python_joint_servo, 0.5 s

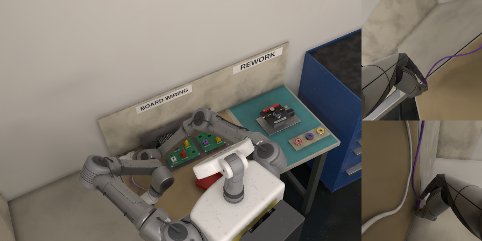R joints 76 20 -115 64 -16 -30 65, 795 49 15, 79 -21 -57, 25 97 0, 15, tips 15 29 134, 16 74 135, 6 47 80, -11 43 71. L joints 97 30 -117 110 -97 84 -12, 444 152 51, -9 3 -100, -31 -95 0, 2, tips 16 -37 134, 18 -62 135, 7 -49 67, -11 -46 60. Torso joints 731. Base. Camera -412 494 1690, 54 -37 -76, -66 -75 -10
right.servo_j([1.326, 0.345, -2.004, 1.113, -0.280, -0.525, 1.137])
right.gripper.move(0.015)
right.move_thumb(0.015, 0.029, 0.134)
right.move_index(0.016, 0.074, 0.135)
right.move_middle(0.006, 0.047, 0.080)
right.move_ring(-0.011, 0.043, 0.071)
left.servo_j([1.687, 0.528, -2.040, 1.914, -1.701, 1.468, -0.207])
left.gripper.move(0.002)
left.move_thumb(0.016, -0.037, 0.134)
left.move_index(0.018, -0.062, 0.135)
left.move_middle(0.007, -0.049, 0.067)
left.move_ring(-0.011, -0.046, 0.060)
torso.move(0.731)
base.move(0.000, 0.000, 0.000)

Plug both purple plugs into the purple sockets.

right.gripper.move(0.007)
right.move_thumb(0.016, 0.034, 0.134)
right.move_index(0.016, 0.068, 0.135)
right.move_middle(0.006, 0.047, 0.081)
right.move_ring(-0.011, 0.044, 0.071)
left.gripper.move(0.000)
left.move_thumb(0.022, -0.074, 0.116)
left.move_index(0.024, -0.029, 0.116)
left.move_ring(-0.011, -0.045, 0.060)
